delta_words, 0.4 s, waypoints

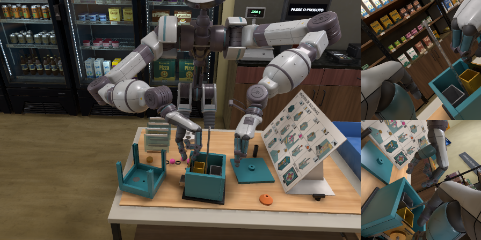R 41 606 785, 2 85 -52, 93 -20 -31, 4, tips 22 41 153, 24 75 155, 9 55 93. L 226 611 775, -10 95 -29, 33 31 89, 34, tips 21 -21 153, 21 -96 155, 8 -54 93. Base. Camera 764, 1 50 87, 100 -1 0

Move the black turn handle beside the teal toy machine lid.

R left 44 up 36 near 42 tipaway 23 ccw 10 tipleft 3t500499500i500501500m500500500 L right 26 down 6 near 82 tipaway 4 ccw 25 tipright 4 open 7t500505500i500496500m500501500 B500500500
